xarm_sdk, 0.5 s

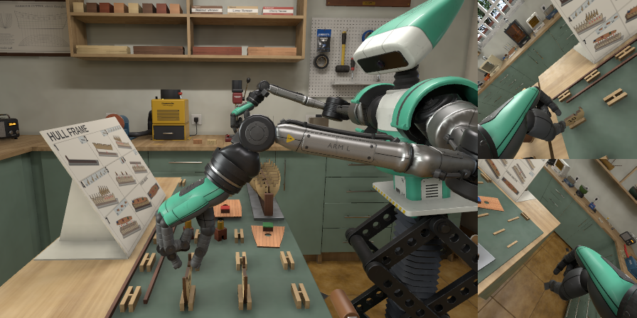R 546 -439 173, 0 0 -100, 96 29 0, 4, tips 15 33 124, 16 61 125, 6 44 74, -10 40 66, -21 39 60. L 556 521 89, 0 0 -100, -99 -12 0, 4, tips 15 -33 124, 15 -61 126, 7 -44 74, -10 -40 66, -22 -39 59. Base. Camera 442 970 335, 8 -98 -19, -100 -8 1
right.set_servo_cartesian([545.9, -439.3, 172.8, -179.7, 0.1, 106.7])
right.set_gripper_position(37)
right.move_thumb(15.2, 33.0, 124.2)
right.move_index(15.8, 60.7, 125.5)
right.move_middle(6.1, 43.6, 73.9)
right.move_ring(-9.7, 40.0, 65.8)
right.move_little(-21.4, 38.6, 59.8)
left.set_servo_cartesian([556.2, 521.4, 88.7, -179.9, 0.2, -83.1])
left.set_gripper_position(36)
left.move_thumb(15.2, -33.0, 124.3)
left.move_index(15.4, -60.5, 125.7)
left.move_middle(6.6, -43.7, 74.0)
left.move_ring(-9.6, -40.3, 66.2)
left.move_little(-21.6, -39.5, 59.4)
base.move(0.0, 0.0, 0.0)

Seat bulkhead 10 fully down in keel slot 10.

right.set_servo_cartesian([546.5, -439.3, 173.1, -179.7, 0.2, 106.8])
right.set_gripper_position(35)
right.move_thumb(15.3, 33.4, 124.3)
right.move_index(15.7, 60.6, 125.4)
right.move_middle(6.0, 43.7, 74.0)
right.move_ring(-9.8, 40.2, 65.2)
right.move_little(-21.2, 38.6, 59.8)
left.set_servo_cartesian([555.7, 521.9, 78.8, -179.9, 0.2, -83.1])
left.move_thumb(15.3, -33.7, 124.4)
left.move_index(15.1, -59.7, 125.7)
left.move_middle(6.6, -43.8, 74.1)
left.move_ring(-9.6, -40.3, 65.9)
left.move_little(-21.4, -39.4, 59.0)
base.move(0.1, 0.2, 0.0)
